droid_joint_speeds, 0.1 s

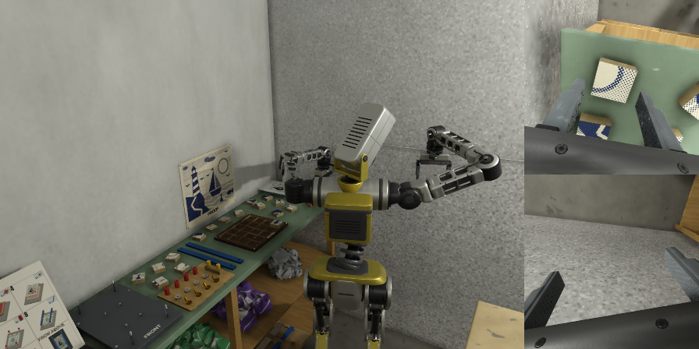R joints -4 112 29 116 -59 101 -144, 313 -344 235, 0 0 -100, 0 100 0, 110. L joints 96 20 -103 55 -79 84 -80, 584 164 55, 0 0 -100, -91 41 0, 56. Torso joints 328. Base. Camera -1494 -64 920, 90 25 -35, 25 -97 -6

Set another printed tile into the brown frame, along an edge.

[0.00, 0.00, 0.00, 0.00, 0.00, 0.00, 0.00, 0.00, -0.07, 0.05, -0.02, 0.09, -0.05, -0.10, -0.13, 0.49, 0.000, 0.000, 0.000, 0.00]
